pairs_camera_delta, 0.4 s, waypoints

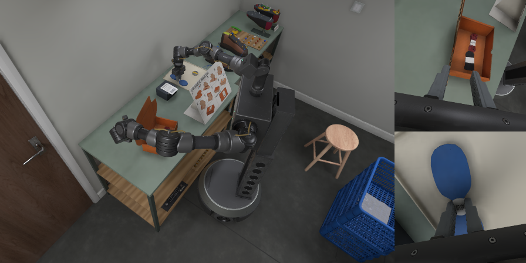R -153 -432 2095, -6 59 80, 67 -58 47, 17. L -348 10 1458, 19 -2 98, 97 18 -18, 36. Base. Camera 1443, 6 -60 -80

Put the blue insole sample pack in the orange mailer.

R: position x=+2 y=-17 z=-23 rotation rx=-0.3 ry=-0.2 rz=+0.1 grip=-4 | L: position x=+0 y=+0 z=+0 rotation rx=+0.1 ry=-0.3 rz=+0.1 | base forward=+0 left=+0 turn_left=-0.1
